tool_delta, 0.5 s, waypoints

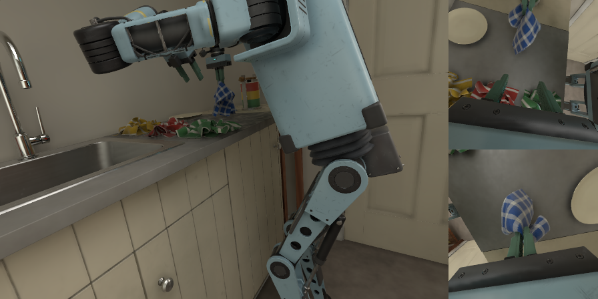R -14 -9 1137, 0 100 -1, -82 1 57, 4. L -116 -42 942, 32 82 48, 83 1 -56, 60. Base. Camera 1064, -3 26 96, 99 12 0

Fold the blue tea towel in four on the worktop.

R500500500500500500502 L500500500500500500500 B500500500
